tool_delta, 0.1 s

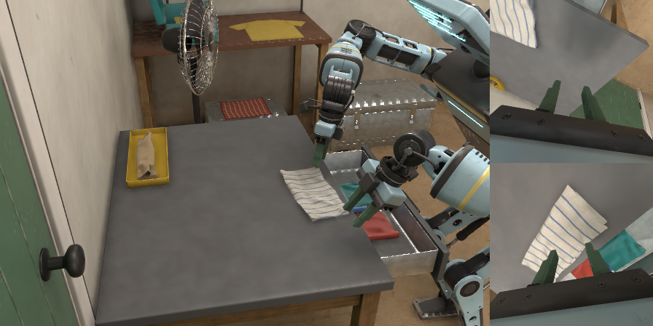R 200 707 1152, -18 98 -8, 40 15 90, 50. L 235 669 846, -50 87 6, 27 22 -94, 39. Base. Camera 1554, -1 53 85, 100 2 0

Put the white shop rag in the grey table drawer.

R501490502496497485500 L494506501499503499500 B500500500
